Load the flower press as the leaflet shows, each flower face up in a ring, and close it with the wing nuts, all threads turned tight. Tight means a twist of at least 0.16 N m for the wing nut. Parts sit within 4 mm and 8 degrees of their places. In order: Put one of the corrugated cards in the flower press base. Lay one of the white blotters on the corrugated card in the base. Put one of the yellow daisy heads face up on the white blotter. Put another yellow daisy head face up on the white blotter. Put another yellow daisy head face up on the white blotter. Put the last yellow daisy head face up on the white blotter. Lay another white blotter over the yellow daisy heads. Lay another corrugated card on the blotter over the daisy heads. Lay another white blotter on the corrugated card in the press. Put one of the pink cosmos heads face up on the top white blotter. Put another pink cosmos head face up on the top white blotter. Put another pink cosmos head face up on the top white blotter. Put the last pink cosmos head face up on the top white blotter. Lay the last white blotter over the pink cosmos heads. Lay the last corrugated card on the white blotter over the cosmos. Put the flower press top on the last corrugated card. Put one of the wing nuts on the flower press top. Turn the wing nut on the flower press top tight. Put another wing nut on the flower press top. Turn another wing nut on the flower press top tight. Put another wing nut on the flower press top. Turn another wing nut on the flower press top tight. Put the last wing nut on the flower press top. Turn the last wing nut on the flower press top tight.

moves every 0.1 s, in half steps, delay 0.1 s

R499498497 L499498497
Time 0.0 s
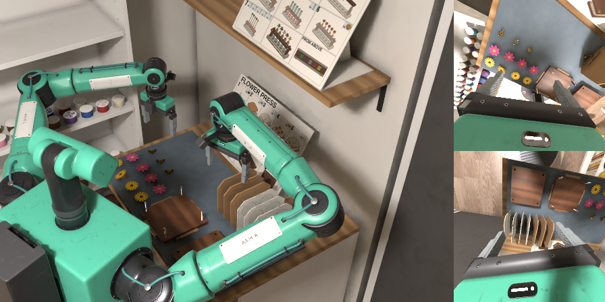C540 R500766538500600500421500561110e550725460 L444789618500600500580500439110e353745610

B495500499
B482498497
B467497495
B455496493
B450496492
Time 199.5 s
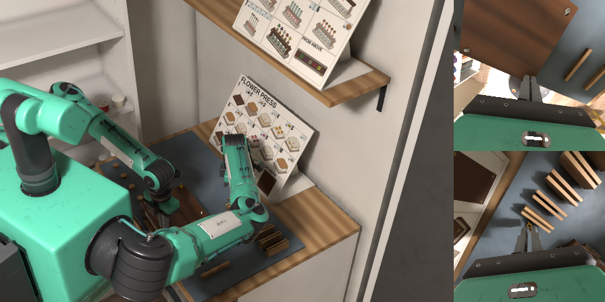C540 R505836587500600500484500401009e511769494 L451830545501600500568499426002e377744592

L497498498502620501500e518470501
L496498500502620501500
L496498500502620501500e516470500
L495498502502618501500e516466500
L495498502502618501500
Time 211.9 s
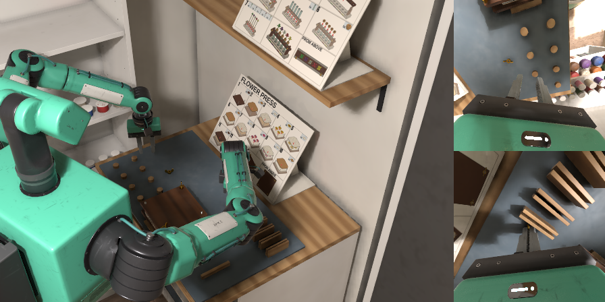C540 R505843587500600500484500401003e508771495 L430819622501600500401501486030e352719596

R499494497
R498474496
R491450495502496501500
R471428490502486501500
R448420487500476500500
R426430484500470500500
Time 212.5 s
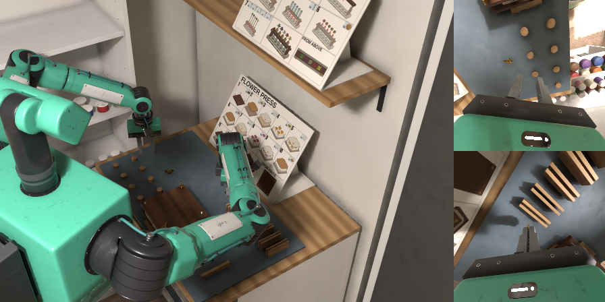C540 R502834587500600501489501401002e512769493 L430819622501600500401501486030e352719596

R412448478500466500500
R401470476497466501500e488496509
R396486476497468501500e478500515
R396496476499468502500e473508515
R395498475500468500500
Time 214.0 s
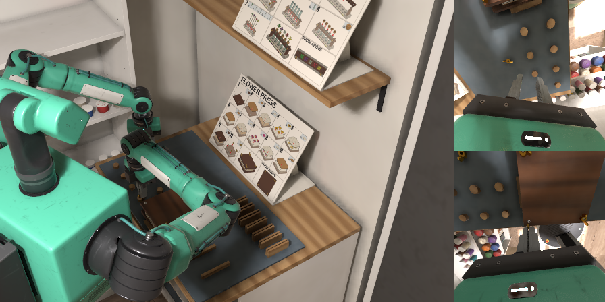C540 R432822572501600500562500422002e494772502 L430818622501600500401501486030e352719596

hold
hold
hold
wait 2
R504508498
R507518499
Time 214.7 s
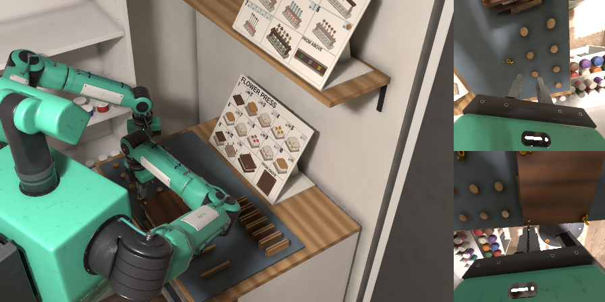C540 R431822572500600500562500422002e494772502 L430819622501600500401501486030e352719596

R508524502
R506522501
R503518499
R501512498
hold
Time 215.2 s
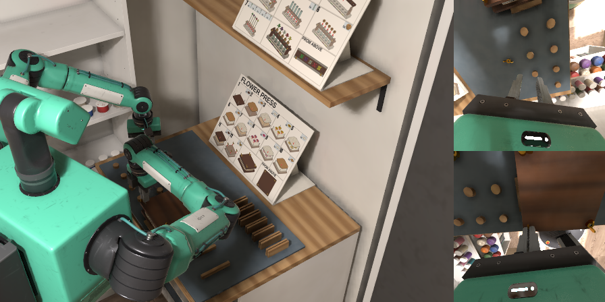C540 R433828573500600500562500422002e494774501 L430819622501600500401501486030e352719596

R500500496
R502500497499500502500
hold
hold
R500500496499550502500
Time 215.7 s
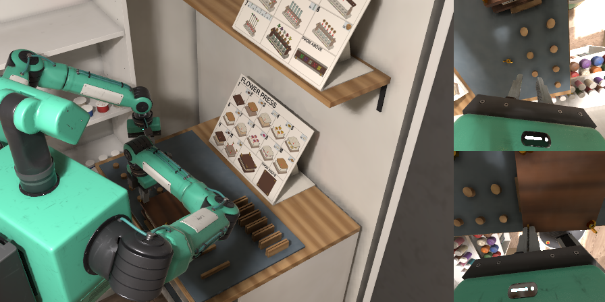C540 R433829573500600501562500422002e494774501 L430818622501600500401501486030e352719596

R500500496499600502500
R500500496499618502500
R501500494499618502500
R501500494499620502500e477530487
R501500494499620502500
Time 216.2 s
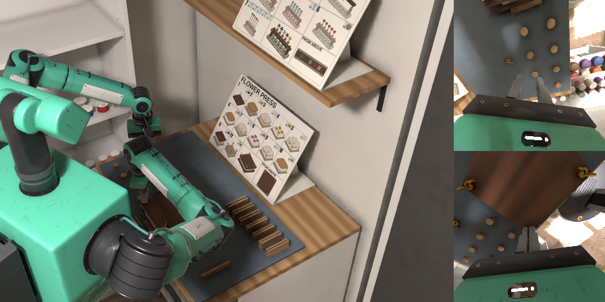C540 R433829573500600501476501403002e490781498 L430819622501600500401501486030e352719596

R501502494499620502500
R499502493499620502500
R499502493499620502500
R498502495499620502500
R498502495499620502500e466524488
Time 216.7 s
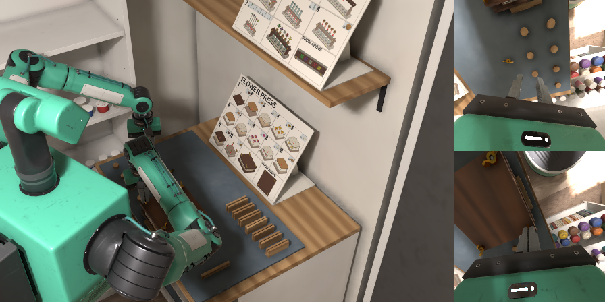C540 R433828573500600500402500479002e481790494 L430819622501600500401501486030e352719596

R498502495500620500500e484510496
R498502495500620500500e491504500
R498502495499620502500e496502500
R500502496499620502500e499498502
R500502496500620500500e501496503
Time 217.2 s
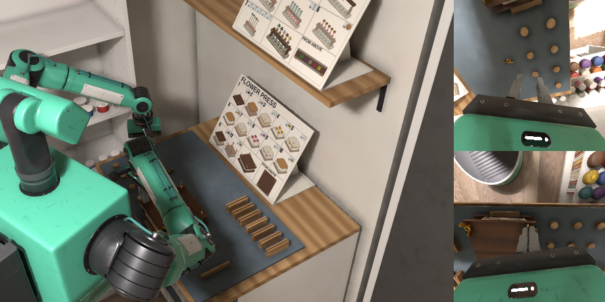C540 R433828573500600500439500579002e477793492 L430819622501600500401501486030e352719596

R499502497500620500500e501496503
R499502497499620502500e493502501
R499500497499620502500
R499500497500614500500e460520489
R500500496500572500500
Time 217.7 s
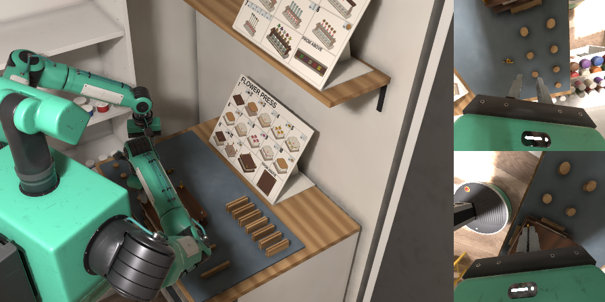C540 R433828573500600500544500590002e474795491 L430819622501600500401501486030e352719596

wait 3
R499498497
R499496497
hold
hold
R499496497500500500537
hold
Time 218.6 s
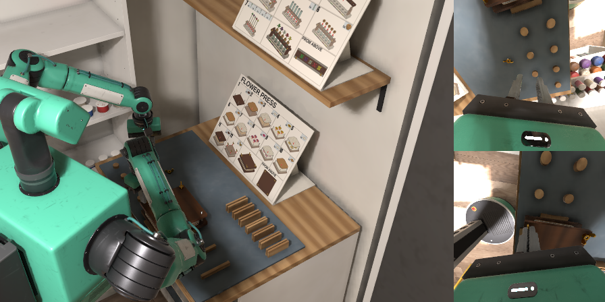C540 R433828573500600500562500579002e471796490 L430819622501600500401501486030e352719596

hold
hold
hold
hold
R500496496500474500500
R499496497502426501500e540476515
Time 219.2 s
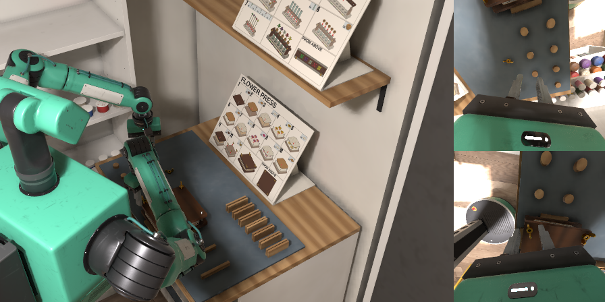C540 R432828573500600500562500579039e471796490 L430819622501600500401501486030e352719596

R501496498502392501500e565456527
R504498498500382500500
R502498497500382500500e545458523
R500498496500382500500
R502496497500382500500
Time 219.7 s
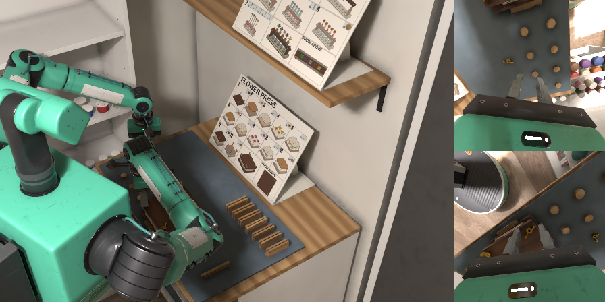C540 R432828573501600500474500597039e484787495 L430819622500600500401500486030e352719596

R502496497499380502500
R502496497499380502500e527460517
R501498498502382501500
R501498498502382501500
R500498496500380500500
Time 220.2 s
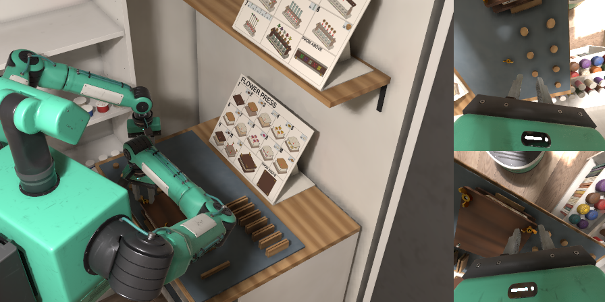C540 R432828573500600500402500519039e492778500 L430818622501600500401501486030e352719596

R502496497500380500500
R501496498500382500500
R501498498500382500500
R501498498502380501500
R501496498502380501500
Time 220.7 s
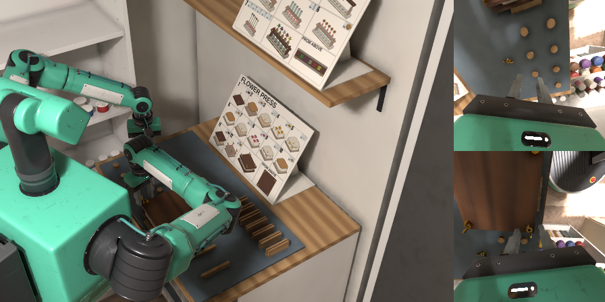C540 R433828572500600500440500420039e495770503 L430819622501600500401501486030e352719596

R499496497500380500500
R501496498501382498500
R501498498503382499500
R501498498502380501500
R501498498500380500500e500472512
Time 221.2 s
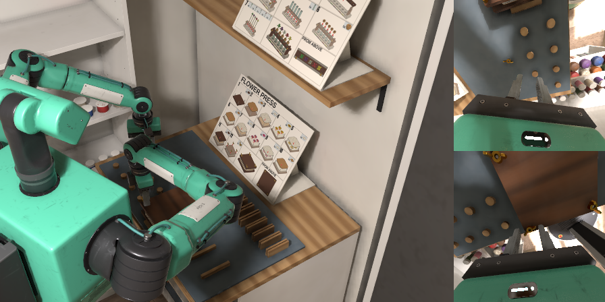C540 R433828573500600500547500412039e497763505 L430819622501600500401501486030e352719596

R499496497500382500500
R497498498502382501500
R499498497502408501500
R499498497500454500500
R501496498
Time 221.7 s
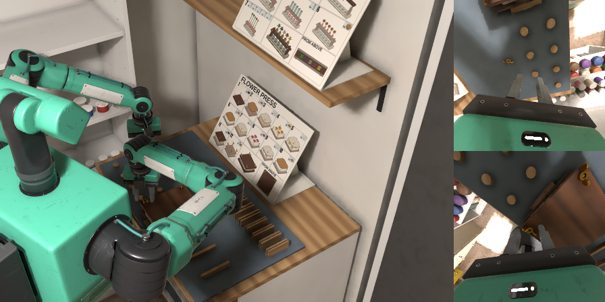C540 R433828573500600500600500496039e498757507 L430819622501600500401501486030e352719596

hold
hold
R500498496502502501461
hold
R501498498500500500500
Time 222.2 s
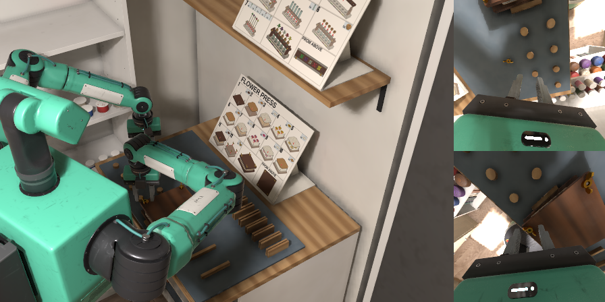C540 R433828573500600500600500501029e498757507 L430819622501600500401501486030e352719596

hold
hold
hold
R499498497500526500500
R502498497500574500500e497510498
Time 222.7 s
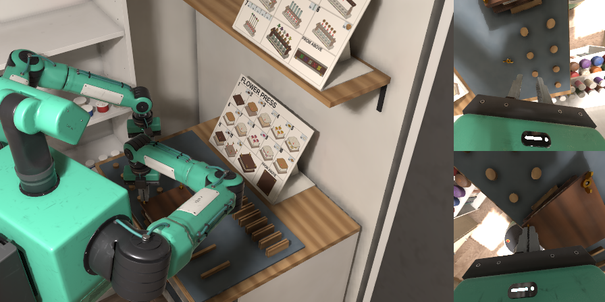C540 R433828573500600500600500501002e498757507 L430818622501600500401501486030e352719596

R500500496500606500500
R500500496500616500500
R500500496499618502500e494522494
R500500496499618502500
R498500496499618502500
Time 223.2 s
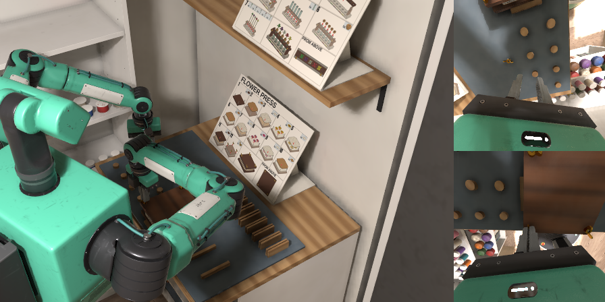C540 R433828573500600500562500422002e498761506 L430819622501600500401501486030e352719596

R498500496499618502500
R498500496499618502500
R498500496499618502500
R498500496499618502500e489526491
R497500498501616503500
